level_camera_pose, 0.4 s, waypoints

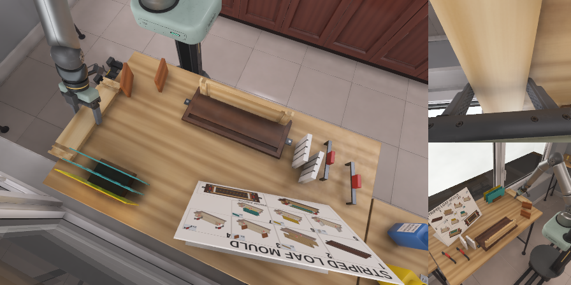R -441 684 341, -18 91 -38, 91 1 -41, 83. Base. Camera 701, 1 94 33, 100 -1 0
R390671335482591462591501459083 B500500500

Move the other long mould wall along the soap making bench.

R390671335482591462591501459100
